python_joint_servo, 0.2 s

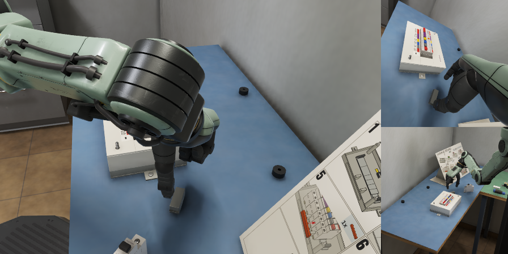R joints 97 34 65 37 -108 -97, 125 -554 78, 0 2 -100, 99 16 0, 43, tips 20 13 149, 20 99 150, 8 52 90, -13 49 80. Torso joints 741. Base. Camera -196 -732 451, 71 35 -61, 46 -89 3
arm.servo_j([1.692, 0.593, 1.139, 0.650, -1.885, -1.692])
arm.gripper.move(0.043)
arm.move_thumb(0.020, 0.013, 0.149)
arm.move_index(0.020, 0.099, 0.150)
arm.move_middle(0.008, 0.052, 0.090)
arm.move_ring(-0.013, 0.049, 0.080)
torso.move(0.741)
base.move(0.000, 0.000, 0.000)

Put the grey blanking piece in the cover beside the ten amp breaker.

arm.servo_j([1.695, 0.629, 1.015, 0.623, -1.851, -1.829])
